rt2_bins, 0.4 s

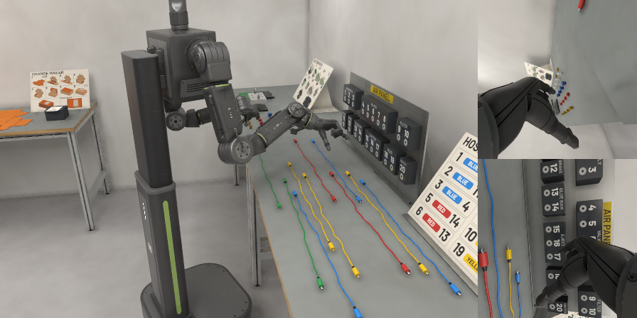R 508 -331 143, 22 -66 -71, 97 11 21, 61, tips 13 -11 103, 13 89 104, 5 37 62, -8 34 56, -18 32 50. L 454 249 93, 4 73 -68, -100 -2 -7, 61, tips 13 11 103, 13 -89 104, 5 -37 62, -8 -33 56, -18 -33 50. Base. Camera -475 -1433 687, 42 82 -38, 88 -47 -5

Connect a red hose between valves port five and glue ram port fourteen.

0 101 122 103 118 146 109 63 128 128 128 128 128 128 128 128 128 128 128 128 128 128 128 128 128 128 128 128 128 63 128 128 128 128 128 128 128 128 128 128 128 128 128 128 128 128 128 128
